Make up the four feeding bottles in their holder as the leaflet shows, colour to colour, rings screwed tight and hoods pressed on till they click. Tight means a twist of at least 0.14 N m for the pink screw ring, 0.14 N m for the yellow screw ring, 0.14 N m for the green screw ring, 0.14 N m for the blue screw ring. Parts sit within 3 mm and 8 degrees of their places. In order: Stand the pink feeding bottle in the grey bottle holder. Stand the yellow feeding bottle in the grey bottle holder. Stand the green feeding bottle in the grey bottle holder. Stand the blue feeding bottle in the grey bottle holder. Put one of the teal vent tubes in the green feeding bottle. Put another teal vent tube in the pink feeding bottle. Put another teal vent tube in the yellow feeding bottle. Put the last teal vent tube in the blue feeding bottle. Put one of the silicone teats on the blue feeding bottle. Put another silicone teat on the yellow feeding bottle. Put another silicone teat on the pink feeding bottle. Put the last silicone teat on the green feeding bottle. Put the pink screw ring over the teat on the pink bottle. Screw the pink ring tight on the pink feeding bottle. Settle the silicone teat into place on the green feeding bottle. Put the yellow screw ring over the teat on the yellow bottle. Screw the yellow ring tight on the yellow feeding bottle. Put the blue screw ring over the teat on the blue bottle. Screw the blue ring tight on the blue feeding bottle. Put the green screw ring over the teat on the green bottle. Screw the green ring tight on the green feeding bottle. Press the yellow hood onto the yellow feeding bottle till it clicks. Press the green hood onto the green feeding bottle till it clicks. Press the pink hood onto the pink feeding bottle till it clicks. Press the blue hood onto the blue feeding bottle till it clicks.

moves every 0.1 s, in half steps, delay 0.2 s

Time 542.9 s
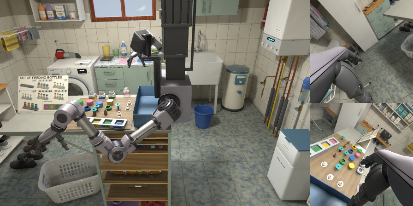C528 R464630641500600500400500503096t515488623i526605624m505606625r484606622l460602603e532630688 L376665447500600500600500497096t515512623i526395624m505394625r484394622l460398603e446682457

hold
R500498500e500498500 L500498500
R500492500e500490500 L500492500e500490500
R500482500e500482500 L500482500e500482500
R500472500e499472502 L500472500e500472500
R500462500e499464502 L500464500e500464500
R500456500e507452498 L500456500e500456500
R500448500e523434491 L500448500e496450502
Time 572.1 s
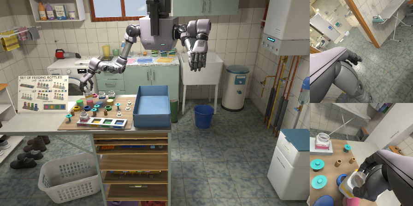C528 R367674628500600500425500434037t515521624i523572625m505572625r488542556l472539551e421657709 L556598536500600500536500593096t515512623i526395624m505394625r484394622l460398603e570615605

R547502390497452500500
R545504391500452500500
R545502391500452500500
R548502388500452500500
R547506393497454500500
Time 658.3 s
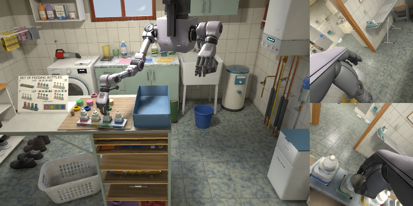C528 R411688569499600500481500402025t514526625i522566626m505565625r488543556l472540551e463633657 L560598515500600500552500586096t515512623i526395624m505394625r484394622l460398603e586615581

R500502500
Ri500501500m500501500
Rt500499500i500501500m500502500
Rt500497500i500504500m500505500
Rt500493500i501507500m500509501r500499504l500499503
R500494500t501499500i500501500m500505501l500498504
R500474500t501498500i500502500m500506501r500499505l500499504
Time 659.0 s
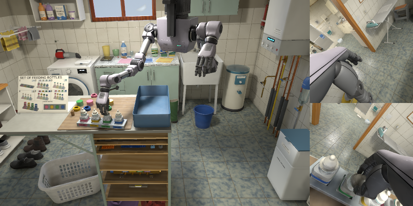C528 R411688569499600500481500402032t514523625i523570626m505569625r488543556l472540551e463633657 L560598515500600500552500586096t515512623i526395624m505394625r484394622l460398603e586615581

R499450502t501496500i500504500m500506500r500499505l500499504
R494422510t500492500i501508500m500507500r500499505l500499504
R487416531t500490500i501510500m500508500r500499504
R468452568t500489500i501511500m500509500l500499502
R457500597
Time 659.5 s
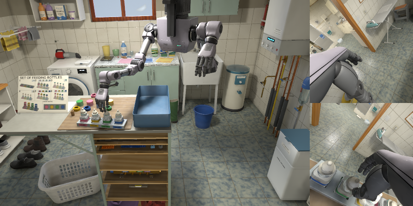C528 R410673572499600500480499402052t515514625i523580626m505580626r489541565l473538558e463635659 L560598515500600500552500586096t515512623i526395624m505394625r484394622l460398603e586615581

R449524612
R449528612
R449530612
R450530610
R449530612
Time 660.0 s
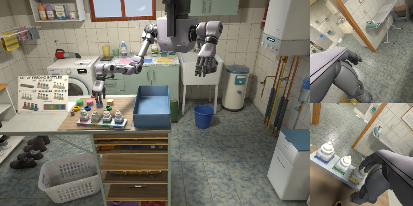C528 R398677599499600500481500402067t515506625i524587626m505587626r489540566l473537559e455647680 L560598515500600500552500586096t515512623i526395624m505394625r484394622l460398603e586615581

R449530612
R450530607500498497500
R450530610
R449528609
R450530610
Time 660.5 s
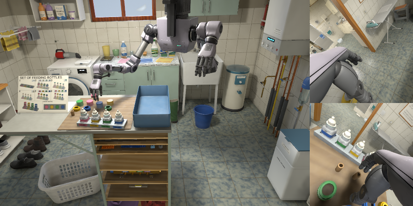C528 R386684625500600500481500402067t515506625i524587626m505587626r489540566l473537559e443648709 L560598515500600500552500586096t515512623i526395624m505394625r484394622l460398603e586615581

R450530610
R450530610
R448530613
R450530610
R450530610
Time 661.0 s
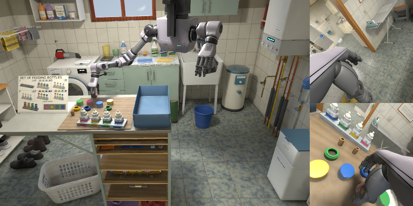C528 R371693657500600500481500402067t515506625i524587626m505587626r489540566l473537559e434638735 L560598515500600500552500586096t515512623i526395624m505394625r484394622l460398603e586615581

R452530609
R452528606
R456528594
R470532566
R486530535
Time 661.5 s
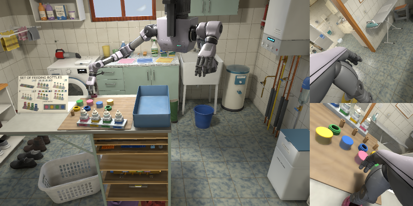C528 R360700682500600500481500402067t515506625i524587626m505587626r489540566l473537559e428627746 L560598515500600500552500586096t515512623i526395624m505394625r484394622l460398603e586615581

R497520513
hold
hold
hold
R500510500
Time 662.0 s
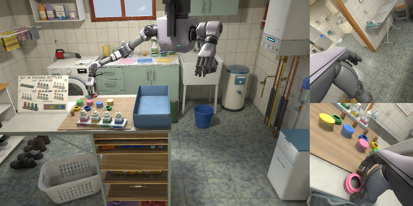C528 R357705689500600500481500402067t515506625i524587626m505587626r489540566l473537559e428628744 L560598515500600500552500586096t515512623i526395624m505394625r484394622l460398603e586615581

R500522500
R501528498
R503526500m500498500
R502518501t500504500i500497500m500495500
Rt500507500i499494500m500491500
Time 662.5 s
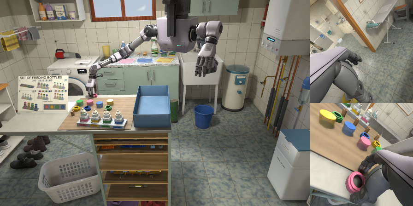C528 R357709689500600500481500402067t515506625i524587626m505587626r489540566l473537559e429631741 L560598515500600500552500586096t515512623i526395624m505394625r484394622l460398603e586615581

Rt500510500i499491500m500490500
R499502502502502501500t500510500i499490500m500495500
Rt500508500i500496500m500495500
R500502500500500500500t500499499m500498499
Rt501507499i500496499m500494499r500500499l500500499
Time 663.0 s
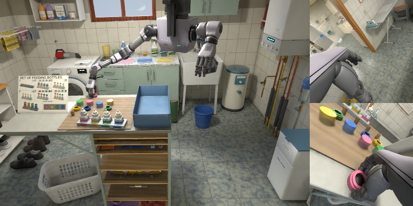C528 R357710689500600500481500402050t515514625i523579626m505578626r489540566l473537559e429631740 L560598515500600500552500586096t515512623i526395624m505394625r484394622l460398603e586615581

Rt501515497i499491498m500491497r500500497l500500498
R502498501t502522496i499489498m500489497l500500497
R500480500r500500497
R501456498t501523496i499489498m500488497r500500497l500500498
R506426490500502500500l500500498
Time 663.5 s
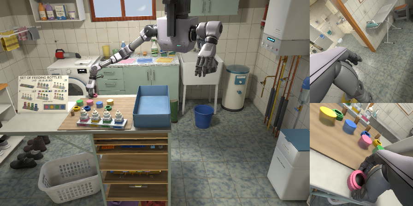C528 R357709689500600500481500402048t515514624i523577625m505576625r489540563l473537557e429631742 L560598515500600500552500586096t515512623i526395624m505394625r484394622l460398603e586615581

R514404480500504500500r500500497l500500498
R524396463500504500500
R536398449498506499500r500501497l500501498
R546406437498508499500
R550410432498510499500
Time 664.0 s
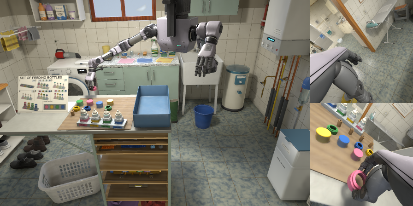C528 R362686682499600500477500403047t514514624i523577625m505576625r488541558l473538554e425614757 L560598515500600500552500586096t515512623i526395624m505394625r484394622l460398603e586615581

R551412428498510499500t503523496r500501499l500501498
R550416429500510497500
R550418429498510499500
R546424434500508500500
R536438449500506500500r500501499l500501499
